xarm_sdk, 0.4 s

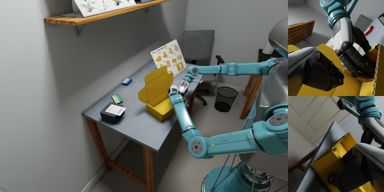R 555 -115 42, 15 10 -98, 12 99 12, 3, tips 15 38 122, 16 56 124, 5 56 122. L 613 -77 94, 48 -40 -78, -30 76 -58, 0, tips 15 -43 124, 21 -51 126, 4 -50 124. Base. Camera 260 734 734, 47 -65 -60, -83 -55 -5
right.set_servo_cartesian([555.3, -115.3, 42.1, 173.2, 8.1, 171.8])
right.set_gripper_position(29)
right.move_thumb(15.3, 37.6, 122.2)
right.move_index(16.5, 56.0, 123.8)
right.move_middle(4.6, 55.8, 122.2)
left.set_servo_cartesian([612.6, -76.6, 93.8, -143.3, 14.1, -148.0])
left.set_gripper_position(0)
left.move_thumb(14.7, -43.3, 123.8)
left.move_index(21.3, -51.3, 125.9)
left.move_middle(4.4, -50.4, 124.4)
base.move(0.0, 0.0, 0.0)

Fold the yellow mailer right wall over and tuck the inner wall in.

right.set_servo_cartesian([555.3, -115.2, 41.9, 173.2, 8.1, 171.8])
right.set_gripper_position(0)
right.move_thumb(17.3, 63.6, 109.2)
right.move_index(19.8, 38.0, 115.7)
right.move_middle(5.1, 48.2, 118.4)
left.set_servo_cartesian([610.5, -108.4, 99.6, -143.1, 0.2, -157.4])
left.set_gripper_position(3)
left.move_thumb(15.0, -46.1, 123.0)
left.move_index(21.3, -48.3, 124.9)
left.move_middle(4.2, -51.6, 124.6)
base.move(-0.1, 0.0, 0.0)
